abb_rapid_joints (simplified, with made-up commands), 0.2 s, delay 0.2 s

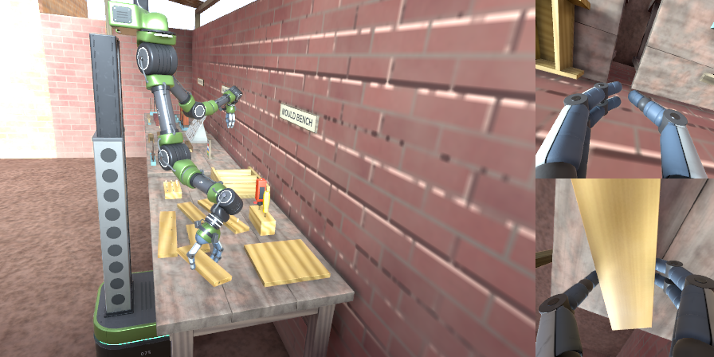R joints 62 12 71 -45 -90 -86, 203 -639 75, -12 4 -99, 90 43 -9, 68, tips 0 -41 145, 12 44 146, -12 44 146. L joints 30 39 73 -37 -95 -119, 586 593 333, 0 0 -100, -18 98 0, 9, tips 0 13 145, 12 -12 147, -12 -12 146. Torso joints 749. Base. Camera 13 -1671 745, 35 88 -31, 94 -34 8
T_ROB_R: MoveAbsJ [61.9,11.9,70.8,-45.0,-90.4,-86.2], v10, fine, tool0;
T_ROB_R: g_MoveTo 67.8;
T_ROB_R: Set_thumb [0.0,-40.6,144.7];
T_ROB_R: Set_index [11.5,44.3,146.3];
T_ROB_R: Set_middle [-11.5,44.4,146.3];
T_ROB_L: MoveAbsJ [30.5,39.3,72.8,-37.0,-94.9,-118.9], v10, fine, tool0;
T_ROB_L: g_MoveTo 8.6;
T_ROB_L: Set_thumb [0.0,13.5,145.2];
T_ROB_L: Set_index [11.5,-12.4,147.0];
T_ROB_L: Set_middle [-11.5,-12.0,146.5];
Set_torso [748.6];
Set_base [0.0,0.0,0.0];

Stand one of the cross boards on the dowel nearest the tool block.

T_ROB_R: MoveAbsJ [52.8,5.8,78.9,-50.7,-88.9,-97.9], v200, fine, tool0;
T_ROB_R: g_MoveTo 52.8;
T_ROB_R: Set_thumb [0.0,-4.3,134.0];
T_ROB_R: Set_index [11.5,11.3,140.3];
T_ROB_R: Set_middle [-11.5,12.5,140.4];
T_ROB_L: g_MoveTo 9.1;
T_ROB_L: Set_thumb [0.0,14.2,145.9];
T_ROB_L: Set_index [11.5,-11.9,146.9];
T_ROB_L: Set_middle [-11.5,-11.5,146.4];
Set_base [0.0,0.1,0.0];
